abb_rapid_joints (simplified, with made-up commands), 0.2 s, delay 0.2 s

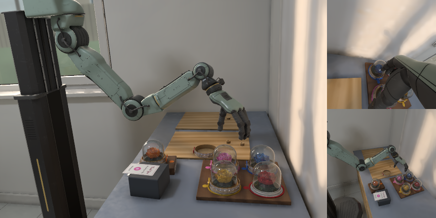R joints 3 34 88 -20 -90 29, 762 -86 142, 1 0 -100, 79 -61 1, 106, tips 20 -6 149, 27 119 150, 5 119 150, -16 119 145. Torso joints 640. Base. Camera 750 -1186 550, -22 94 -27, 97 21 -8
MoveAbsJ [2.6,34.4,87.7,-20.2,-89.9,29.4], v10, fine, tool0;
g_MoveTo 106.1;
Set_thumb [19.5,-6.4,148.9];
Set_index [27.4,118.9,149.9];
Set_middle [4.8,118.8,149.9];
Set_ring [-16.1,119.3,145.4];
Set_torso [640.1];
Set_base [0.0,0.0,0.0];

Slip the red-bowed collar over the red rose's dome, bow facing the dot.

MoveAbsJ [-3.0,24.1,104.3,-22.7,-97.5,30.3], v400, fine, tool0;
Set_thumb [19.8,-5.8,148.9];
Set_index [27.4,118.2,150.0];
Set_middle [4.8,118.5,149.9];
Set_ring [-16.0,118.5,145.3];
Set_base [-0.1,0.0,0.0];
